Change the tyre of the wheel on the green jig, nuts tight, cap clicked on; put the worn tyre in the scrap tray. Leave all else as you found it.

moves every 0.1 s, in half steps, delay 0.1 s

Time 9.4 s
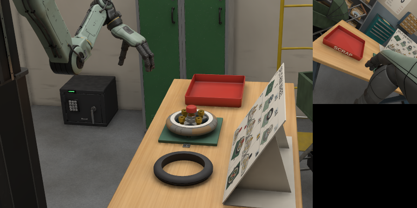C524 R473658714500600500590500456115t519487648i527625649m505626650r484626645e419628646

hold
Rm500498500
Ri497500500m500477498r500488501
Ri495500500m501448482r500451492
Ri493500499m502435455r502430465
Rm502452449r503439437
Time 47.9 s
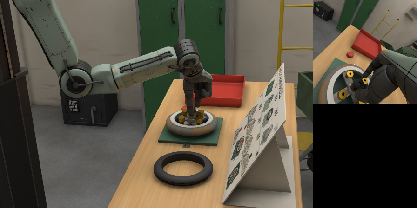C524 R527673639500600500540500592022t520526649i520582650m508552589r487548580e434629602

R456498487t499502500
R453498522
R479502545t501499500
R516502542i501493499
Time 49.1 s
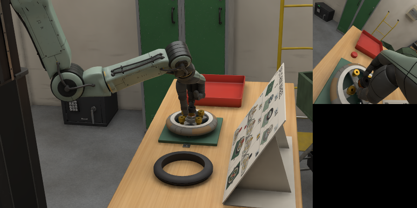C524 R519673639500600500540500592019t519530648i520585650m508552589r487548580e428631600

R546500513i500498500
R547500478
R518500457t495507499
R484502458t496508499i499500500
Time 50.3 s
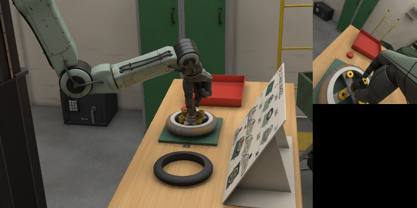C524 R527673640500600500540500592022t521527649i520582650m508552589r487548580e434629602

R456500487t499502500
R453498520
R480500543i501494499
R516500542i501493499
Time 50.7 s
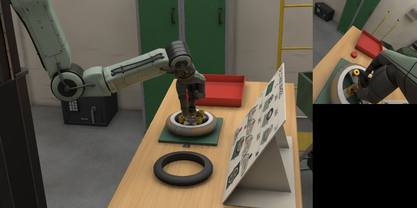C524 R519673639501600500540500592020t519530648i520585650m508552589r487548580e428631600

R546502513t500499500i500498500
R548502485
R528500473t495506499
R498500479t497508499
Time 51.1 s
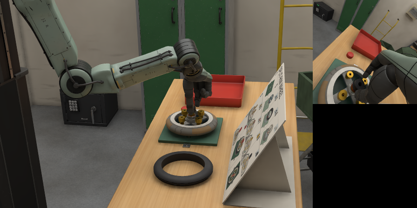C524 R527673640500600500540500592023t520525649i520582650m508552589r487548580e434629602

R476498495t500503500
R475498505
R485500505t501499500
hold
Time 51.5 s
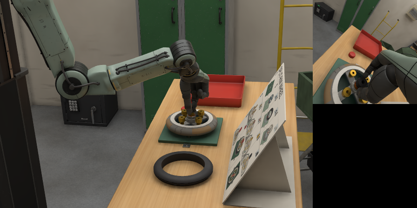C524 R523672639501600500539500592018t519530649i520582650m508552589r487548580e432630601

hold
hold
R511500494
R521500488
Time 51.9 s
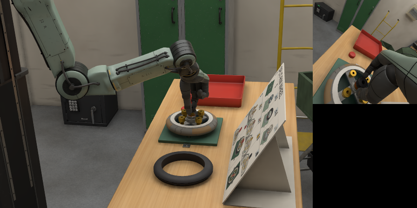C524 R523673639500600500539500592019t520530649i520582650m508552589r487548580e431630601

R512498480
R492500476
R469500494
R454500518
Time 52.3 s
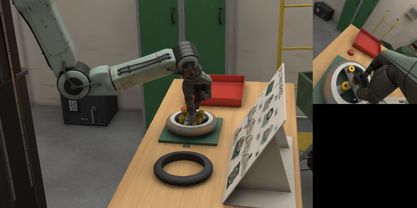C524 R525673635501600500540500592020t520529649i520584650m508552589r487548580e433629600

R470502539
R503500547i501493499
R539498522
R551502487i500499500
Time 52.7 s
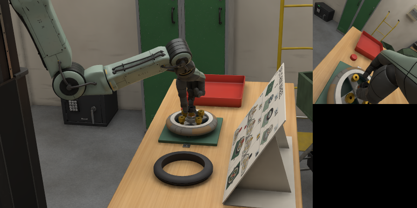C524 R521672643500600500539500592021t521527649i520582650m508552589r487548580e429630602

R530500463t495505499i500501500
R495500454
R461500478
R449498511
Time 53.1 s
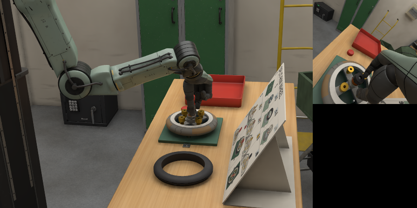C524 R525673636500600500540500592019t519530648i520583650m508552589r487548580e433629600

R470500539t501500501
R505502548i501493499
R539500522i500497500
R549500487i500499500
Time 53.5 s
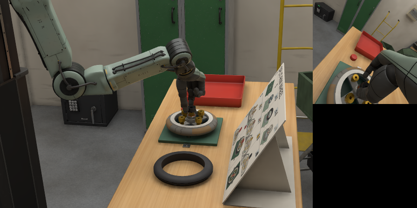C524 R521672643500600500539500592021t521527650i520583650m508552589r487548580e429630602

R528500463t495505498
R495502454t494508498
R464500477t498503499
R451498511
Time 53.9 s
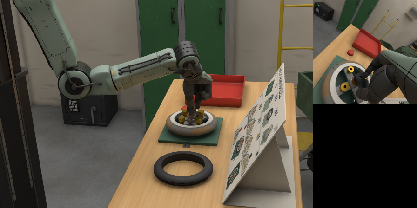C524 R525673636500600500540500592019t519530648i520584650m508552589r487548580e433629600

R470500539t501499500
R503502547i501493499
R539500522
R551500487i500499500
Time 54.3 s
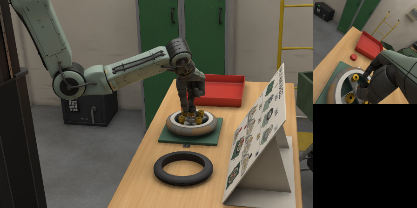C524 R521672643500600500539500592021t521527649i520583650m508552589r487548580e429630602

R530500463t496505500
R495500454t495508499
R461500478t499503500
R449498511
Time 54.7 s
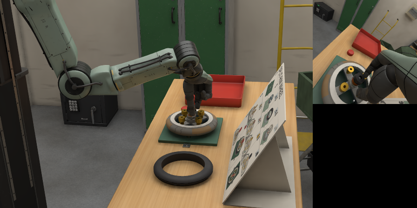C524 R526673636500600500540500592019t519530649i520583650m508552589r487548580e433629600

R470500539t501499500
R505502548i501493499
R539500522
R549500487i500499500
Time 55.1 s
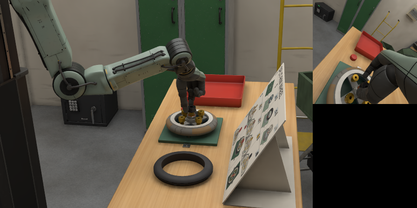C524 R521672643500600500539500592021t521527649i520583650m508552589r487548580e429630602

R528500463t496505499i500501500
R495500454t495508499i500501500
R463500479t498503500
R449498511t500501500
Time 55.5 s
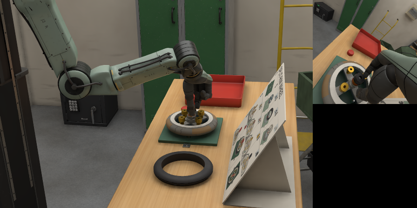C524 R525672636500600500540500592019t519530648i520584650m508552589r487548580e433629600

R470500539t501499500
R505502548i501493499
R539500522i500497500
R551502487
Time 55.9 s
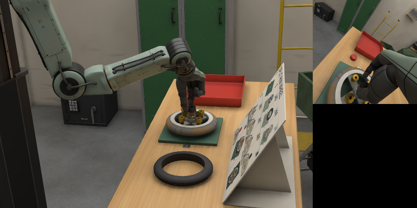C524 R521672643500600500539500592021t521527649i520583650m508552589r487548580e429630602

R530500463t495505499
R495500454t494508499
R462500476t498504500
R449498511t500501500
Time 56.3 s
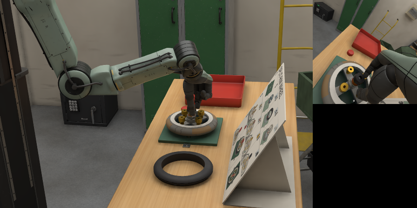C524 R525672636500600500540500592019t519530648i520583650m508552589r487548580e433629600

R470500539t501499500
R505502548t501499500i501493499
R539500522
R549500489i500499500
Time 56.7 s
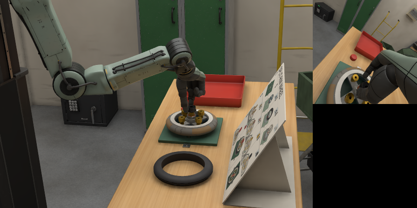C524 R522672643500600500539500592021t521527649i520582650m508552589r487548580e430630602

R528500463i500501500
R495502454t495508499i500501500
R461500478
R449498511t500501500
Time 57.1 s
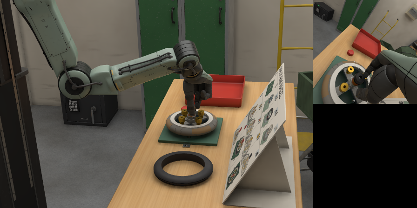C524 R525672636500600500540500592019t519530649i520584650m508552589r487548580e433629600

R472500537t501499500i501496499
R505500546i501492499
R538500524i500497500
R551502491
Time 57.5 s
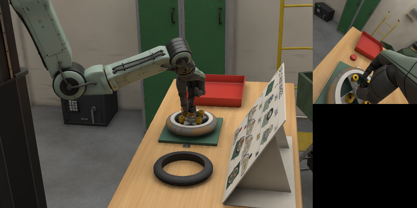C524 R521672643500600500539500592021t521527649i520583650m508552589r487548580e430630602

R534500474
R507500475t495509499
R483496491
R473492503500506500500t500501500
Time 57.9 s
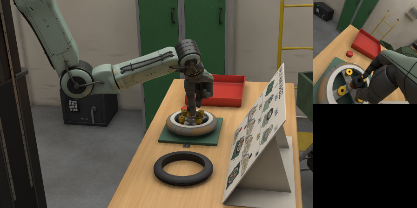C524 R526672638500600500539500592018t519530648i520582650m508552589r487548580e435629601

R480494506500532500500
R493500503500558500500
R498500500500566500500
R500500500500566500500
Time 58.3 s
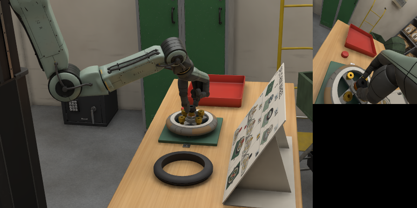C524 R523671639500600500564500576018t519530649i520582650m508552589r487548580e426631601

R500500500500564500500
R500500500498560498500
R500500500498558498500
R500500502500560500500
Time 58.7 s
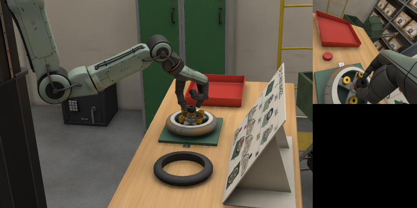C524 R523671639500600500592500539018t519530649i520582650m508552589r487548580e417633601

R502498502500560500500
R500500500500560500500
R500502500498560500500
R500500500498556500500
